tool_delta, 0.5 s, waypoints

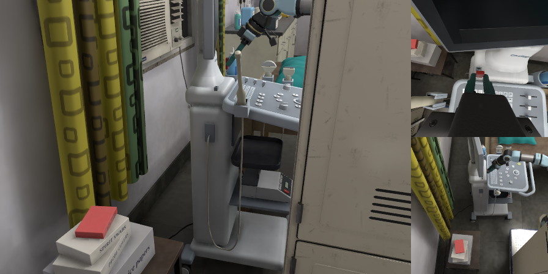R 88 297 1305, -56 82 14, 25 0 97, 17. Camera 851, 0 42 91, 100 1 0

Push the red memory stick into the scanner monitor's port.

R506499548500500500483
